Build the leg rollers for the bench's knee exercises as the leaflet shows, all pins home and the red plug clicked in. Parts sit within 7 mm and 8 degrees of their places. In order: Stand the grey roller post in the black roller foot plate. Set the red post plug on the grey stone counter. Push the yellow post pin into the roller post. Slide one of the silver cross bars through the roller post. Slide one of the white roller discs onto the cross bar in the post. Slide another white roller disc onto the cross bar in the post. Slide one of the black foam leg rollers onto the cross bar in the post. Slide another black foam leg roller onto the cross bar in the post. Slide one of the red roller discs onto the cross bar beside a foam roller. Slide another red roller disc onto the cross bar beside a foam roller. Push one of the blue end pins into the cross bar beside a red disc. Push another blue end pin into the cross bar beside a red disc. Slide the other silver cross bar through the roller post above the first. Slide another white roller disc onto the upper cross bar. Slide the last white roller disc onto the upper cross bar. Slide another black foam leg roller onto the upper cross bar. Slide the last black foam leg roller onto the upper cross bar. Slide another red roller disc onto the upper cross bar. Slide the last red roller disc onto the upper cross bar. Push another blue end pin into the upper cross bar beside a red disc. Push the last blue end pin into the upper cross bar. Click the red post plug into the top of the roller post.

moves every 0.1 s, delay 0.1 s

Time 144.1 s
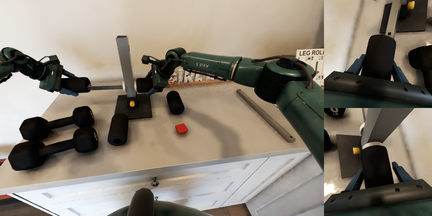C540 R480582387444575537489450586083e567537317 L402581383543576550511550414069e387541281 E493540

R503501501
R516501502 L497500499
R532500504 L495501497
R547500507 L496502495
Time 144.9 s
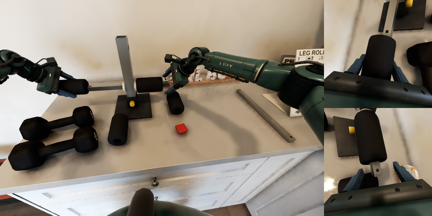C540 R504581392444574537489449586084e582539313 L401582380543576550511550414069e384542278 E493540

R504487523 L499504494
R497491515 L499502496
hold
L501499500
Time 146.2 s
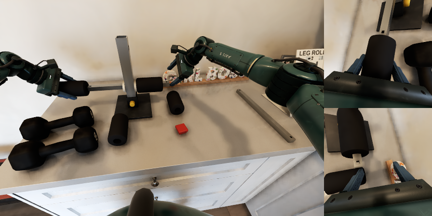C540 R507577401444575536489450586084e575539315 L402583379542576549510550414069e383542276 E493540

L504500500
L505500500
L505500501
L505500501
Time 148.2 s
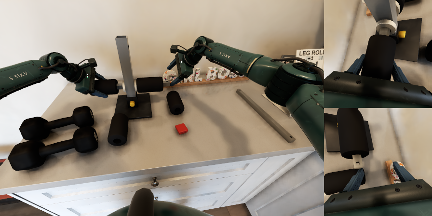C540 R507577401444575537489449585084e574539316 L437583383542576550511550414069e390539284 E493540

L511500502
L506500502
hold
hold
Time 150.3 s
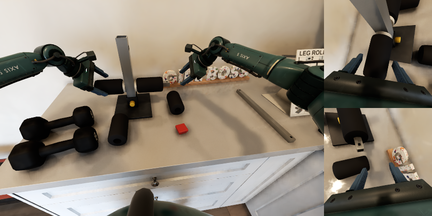C540 R525578397446576535503460591062e586539312 L437575378542576550512550414084e388535281 E493540

R559506474485518506500 L528486472487484484500
R558505474485517506500 L540488468484480480500
R557505475485517505500 L545490466483479479500
R556505475486517505500 L546493466484480481500
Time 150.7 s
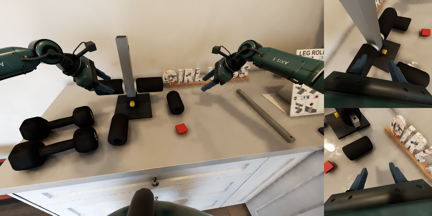C540 R550580386449579532530481594062e605538300 L450569366548574547543526414062e384530276 E493540

R549505478488515504500 L540497470487484484500
R539504482490512503500 L531500477491489488500
R525502489493507502500 L519501485494493493500
R511501495497503501500 L508501494497497497500
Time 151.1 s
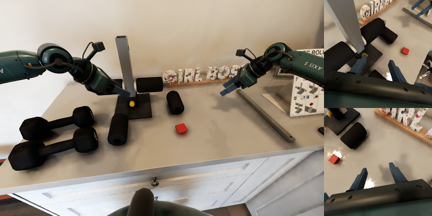C540 R569582378450582529549498587062e615539290 L465567355554571546563502423062e383527275 E493540

hold
L500500500
hold
L500500500 B500498497
B501493490
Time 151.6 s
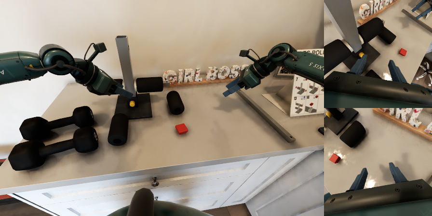C540 R570582377450582529550500587062e617539288 L467568353554571545564500423062e384527275 E493540

B502487480
B503480470
B504474460
B505469453
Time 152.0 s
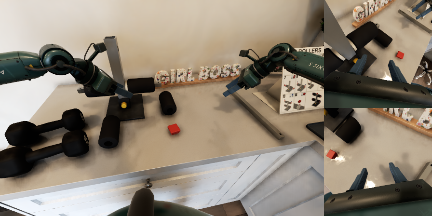C540 R571582377451582529550500587062e617539288 L467568354554571545564500423062e384527275 E493540

B505467449
B505465448
R500500500 B504466448
B504467450
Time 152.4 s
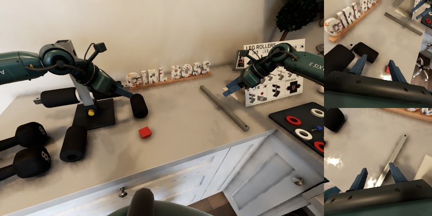C540 R570582377450582529550500587062e616539288 L467568354554571545564500423062e384527275 E493540

B504471456
B504476463
B503482471
B502489481
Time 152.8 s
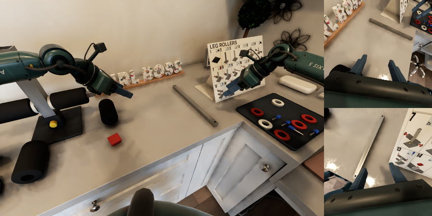C540 R570582377450582529550500587062e616539288 L467568354554571545564500423062e383527275 E493540

B501495492
B502495493
B506490484
B510482471
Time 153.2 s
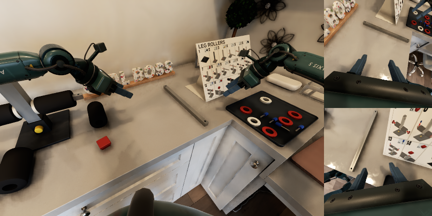C540 R571582377450582529550500587062e617539289 L467568354554571545564500423062e384527275 E493540

B514475459
B516470451
B518467446
B519465444
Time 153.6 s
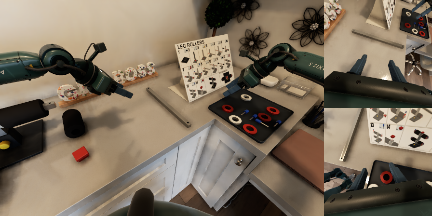C540 R571582377451582529550500587062e617539288 L467568354554571545564500423062e384527275 E493540

B518466446
B517469449
B515473455
B512479465
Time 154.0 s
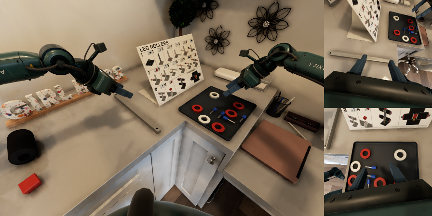C541 R570582377450582529550500587062e616539288 L467568354554571545564500423062e383527275 E493540

B508486477
B503494489
hold
hold
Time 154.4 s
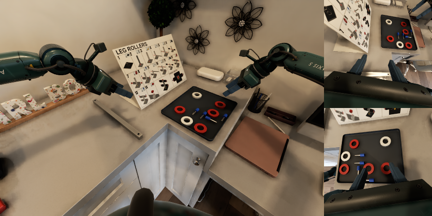C541 R570582377450582529550500587062e616539288 L467568354554571545564500423062e383527275 E493540

hold
hold
hold
hold
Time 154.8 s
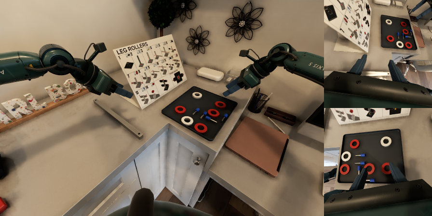C540 R570582377450582529550500587062e616539288 L467568354554571545564500423062e384527275 E493540

R500503501 L514507505
R501507503 L529514512
R503511505 L542521517
R503512505 L547523519
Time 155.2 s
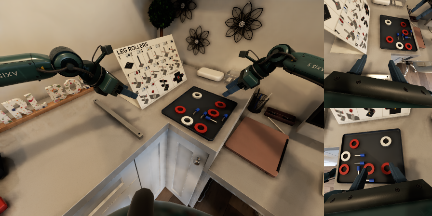C540 R571583378450582529550500587062e616539289 L473571356554571545564500423062e388527280 E493540

R502513505 L550525519
R502514505500501500500 L551525520e545508530
R503514506 L553526521501501500500e551510529
R503513505 L553525521
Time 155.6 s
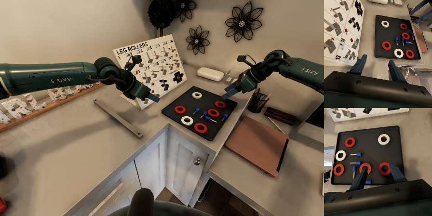C540 R572589380450582529550500586062e615541290 L493581364554571545564499423062e405530293 E493540

R502511505 L551525520
R501510504 L548524519
R502507503 L539519516
R502505502 L529514512
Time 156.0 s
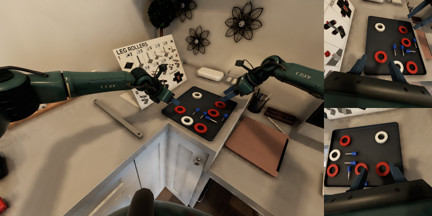C540 R572594382450582529551500586062e613543292 L515592372555571544563500423062e427538302 E493540

L515507507
hold
R499500500 L500499501
hold
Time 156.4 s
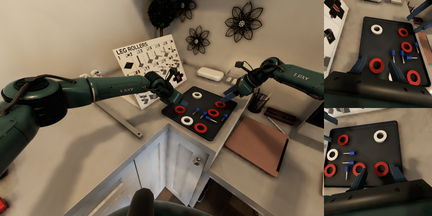C540 R573595383450582529551500586062e613544293 L523596375555571545563500423062e436542304 E493540

L500500500
hold
R499506502 L501506500
R498516506 L503516499
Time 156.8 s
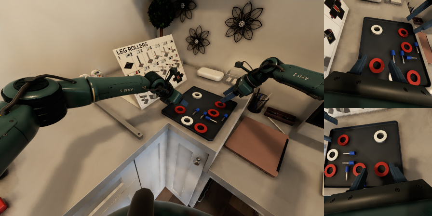C540 R573596383451582529551500586062e613544293 L523596376555571545564500423062e436542304 E493540

R497523508 L504523499
R498524506 L503523499
R499520502 L501519499
R500515500 L500514500
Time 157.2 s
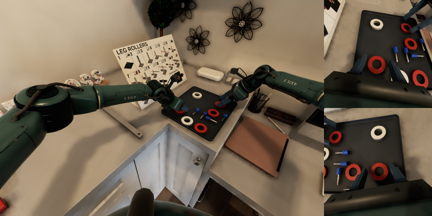C540 R572605385450582529551500586062e609548296 L524605375555571545564500423062e438547303 E493540

R500509500 L500509500
R500505500
hold
hold
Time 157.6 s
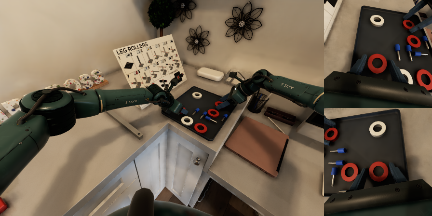C540 R572608385450582529551500586062e609549296 L524608375555571545564500423062e439549303 E493540

R500501500500500500460 L500500500499500500460
R500501500500500500460 L500500500499500500460
R500501500500500500460 L500500500500500500460
R500501500500500500460
R500501500500500500490
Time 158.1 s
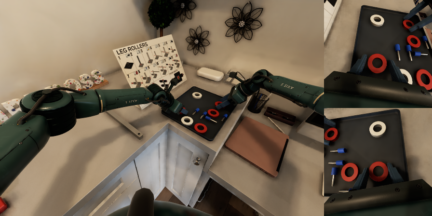C540 R572608385450582529551500586052e609549296 L524608375555571544563500423062e439549303 E493540

R500501500500500500490
R500501500500500500490 L500500501500500500460
L500500501500500500490
L500500500500500500490
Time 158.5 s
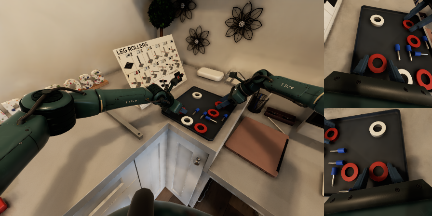C540 R572608385450582529551500586052e609549296 L524607375555571545563500423052e439549303 E493540

L500500500500500500490
L500500500
hold
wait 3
R499485500 L499484500500500499500
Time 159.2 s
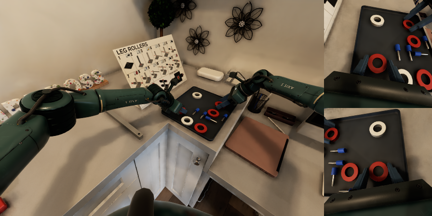C540 R572608385450582529551500586052e609549296 L524607375555571545563500423052e439549303 E493540

R497470500498502501500 L496469499498498498500
R490465499491509506500 L482463494492491493500
R481472498483516511500 L467468489485484486500
R473481498477521515500 L454474486480478481500
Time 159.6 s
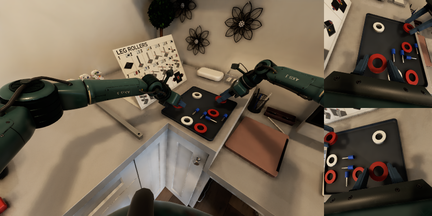C540 R569597385448581526558511581052e609546296 L519596374556570544570489429052e433543303 E493540

R469485497474524517500 L448477483477475478500e442485483
R469487497472526517500 L446478482475473477500e443486478
R469487497472526517500e490496508 L445478482475473476500
R468487498472526518500 L444479483475473476500
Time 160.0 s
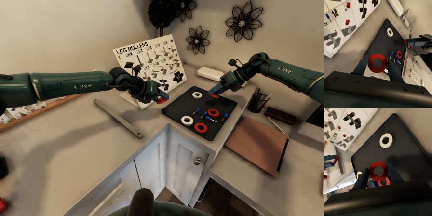C540 R555590383435574515573556539052e603543301 L495584366562565544578443474052e404535294 E493540

R469486498473526518500 L444479483475473477500
R469487498473525518500 L445479483475473477500
R469486499473525517500 L445478483475473477500
R469486500472525517500 L444478484475473477500
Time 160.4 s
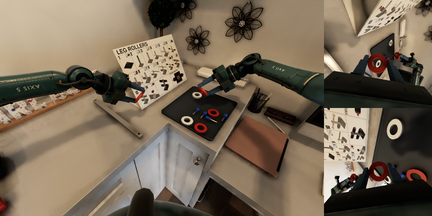C540 R543585382423563513562578491052e602544302 L474576360565560546558421520052e389534282 E493540

R470487500473526517500 L444479484475473477500
R472488500474525517500 L446480485476474477500
R474488500475523516500 L449481485478475479500
R478490500479519513500 L458484488482480483500
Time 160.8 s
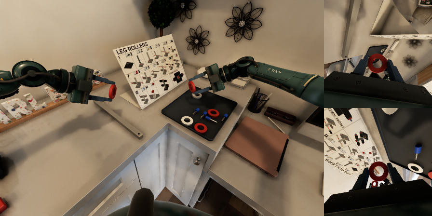C540 R531579382415550520531576443052e603544301 L451567353565555551515424563052e375534264 E493540

R484492501484515510500 L469488491486485487500
R492496501491508506500 L483494496492491492500
L495498499
hold
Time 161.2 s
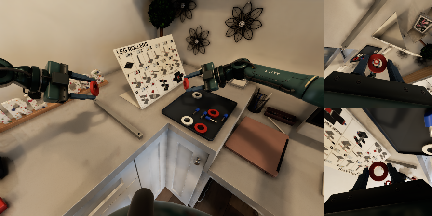C540 R525576382414544525511565425052e604544301 L440563350564554555490436576052e370534253 E493540

R500500500 L500500500
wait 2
B499502503
B495507513
B491514527
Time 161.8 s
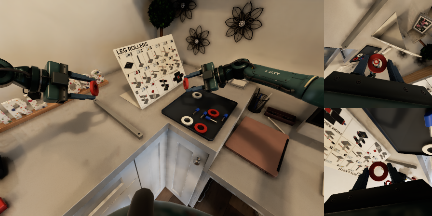C541 R525576382414544525511565425052e603544301 L440563350564554555490435576052e368534251 E493540

B486522540
B482527550
B479531557
R500499499500501500500 B478532561
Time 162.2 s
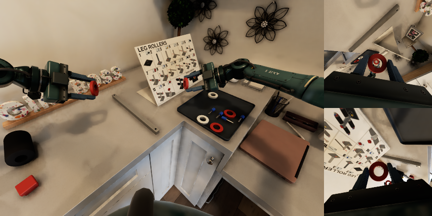C541 R525576382414544525511565425052e600544302 L440563350564554555490435576052e367534248 E493540

B478532560
B479530557
B482525548
B487519538
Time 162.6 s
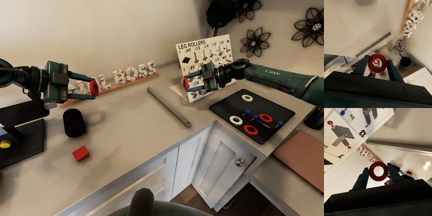C540 R525576382414544526511565425052e605544301 L440563350564554555490435576052e370534253 E493540

B492513525
B496506512
B498504507
B499508513
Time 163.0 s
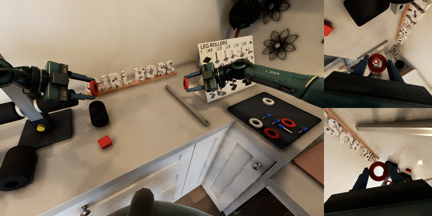C540 R525576382414544526511565425052e605543301 L440563350564554555490435576052e370534253 E493540

B498516524
B496523535
B494528543
B492532550
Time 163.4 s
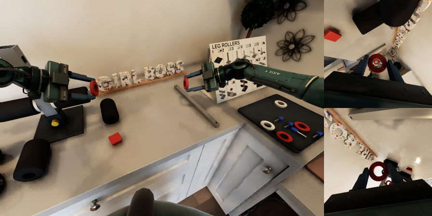C541 R525576382414544526510565425052e604544300 L440563350564554555490435576052e370534253 E493540

B492535554
B492535555
B492534553
B493530547
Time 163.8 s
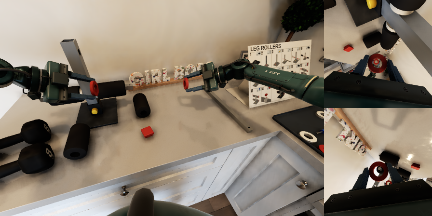C540 R525576382414544526511565425052e604544301 L440563350564554555490435576052e370534253 E493540

B494526541
B495522534
B497515524
B499508513
